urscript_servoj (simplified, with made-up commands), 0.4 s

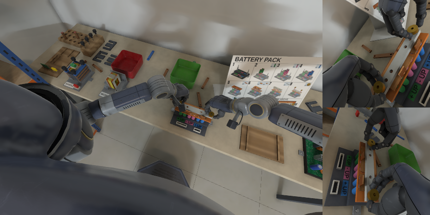R joints 45 80 -119 95 88 -26 -18, 450 -93 949, 0 0 -100, 44 90 0, 21, tips 15 26 124, 24 62 125, 6 62 126, -10 40 66, -21 39 60. L joints 54 38 -95 103 26 -62 21, 454 70 948, 0 -1 -100, -86 51 -1, 21, tips 15 -26 125, 24 -62 126, 6 -61 126, -10 -41 66, -22 -39 60. Torso joints 716. Base. Head 22 62. Camera 94 23 1558, 43 17 -88, 37 -93 0
right: servoj([0.7855, 1.3979, -2.0854, 1.6506, 1.5391, -0.4522, -0.3067])
right: rq_move(198)
right: set_thumb([0.015, 0.026, 0.124])
right: set_index([0.024, 0.062, 0.125])
right: set_middle([0.006, 0.062, 0.126])
right: set_ring([-0.010, 0.040, 0.066])
right: set_little([-0.021, 0.039, 0.060])
left: servoj([0.9384, 0.6673, -1.6648, 1.8063, 0.4540, -1.0775, 0.3609])
left: rq_move(200)
left: set_thumb([0.015, -0.026, 0.125])
left: set_index([0.024, -0.062, 0.126])
left: set_middle([0.006, -0.061, 0.126])
left: set_ring([-0.010, -0.041, 0.066])
left: set_little([-0.022, -0.039, 0.060])
set_torso([0.716])
set_base([0.000, 0.000, 0.0000])
set_head([0.3797, 1.0823])

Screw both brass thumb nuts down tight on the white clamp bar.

right: servoj([0.8417, 1.3043, -2.0510, 1.7620, 0.9193, -0.5599, 0.4282])
right: rq_move(250)
right: set_thumb([0.017, 0.048, 0.118])
right: set_index([0.022, 0.054, 0.122])
right: set_middle([0.005, 0.052, 0.121])
right: set_ring([-0.010, 0.040, 0.063])
right: set_little([-0.020, 0.040, 0.056])
left: servoj([0.9227, 0.8303, -1.6916, 1.7333, 0.8173, -0.9403, 0.0084])
left: rq_move(251)
left: set_thumb([0.017, -0.050, 0.117])
left: set_index([0.022, -0.051, 0.121])
left: set_middle([0.006, -0.052, 0.121])
left: set_ring([-0.010, -0.041, 0.062])
left: set_little([-0.020, -0.039, 0.056])
set_head([0.3810, 1.0821])
